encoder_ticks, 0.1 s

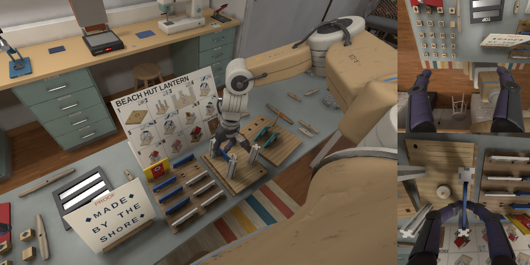R joints 88 55 -115 101 -62 -5 49, 346 -373 107, 0 5 -100, 8 100 5, 0, tips 0 -8 145, 0 9 146. L joints 121 31 -102 115 -83 25 -97, 345 222 344, 0 0 -100, 0 -100 0, 126, tips 0 75 146, 0 -74 147. Torso joints 607. Base. Head -38 48. Camera 78 -49 678, 52 -41 -75, -62 -79 0
3048,2675,740,3200,1346,1996,2608,0,0,-8,145,0,9,146,3425,2406,893,3360,1100,2335,941,126,0,75,146,0,-74,147,607,0,0,2048,1615,2596

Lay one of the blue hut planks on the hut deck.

2998,2659,734,3160,1392,1978,2582,0,0,8,137,0,-15,133,3425,2406,893,3361,1100,2335,941,126,0,75,146,0,-74,147,607,0,0,2048,1615,2596
